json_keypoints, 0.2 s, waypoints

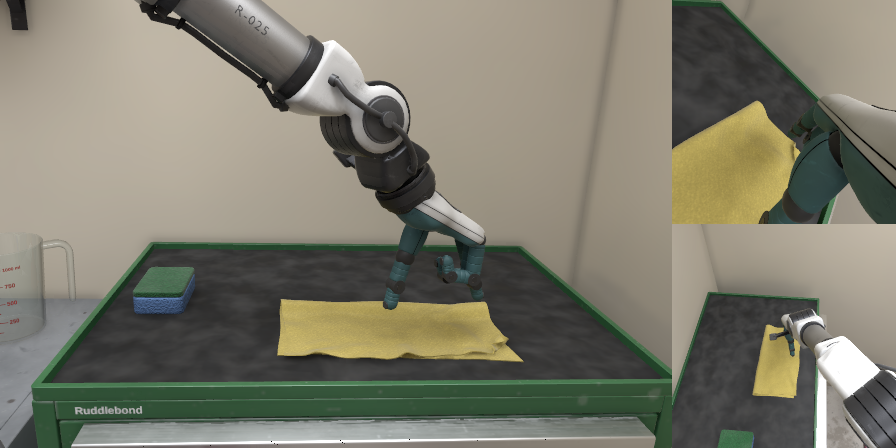R 644 -488 63, -1 2 -100, 27 -96 -2, 72, tips 15 -12 123, 16 105 124, 6 43 74, -10 40 66. Camera 47 -321 324, 96 -7 -28, -6 -100 3
{"arm": {"points": [644.4, -490.3, 183.1, 631.3, -444.0, 64.0, 655.9, -532.2, 62.3], "thumb": [15.1, -12.4, 122.7], "index": [15.6, 105.0, 124.0], "middle": [6.2, 43.5, 74.1], "ring": [-10.0, 40.5, 66.3]}}

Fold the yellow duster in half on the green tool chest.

{"arm": {"points": [645.4, -492.6, 181.4, 636.0, -448.9, 61.9, 653.4, -533.7, 60.9], "thumb": [15.1, -6.4, 124.7], "index": [15.6, 102.0, 125.0], "middle": [6.2, 42.7, 73.3], "ring": [-10.1, 40.7, 66.4]}}
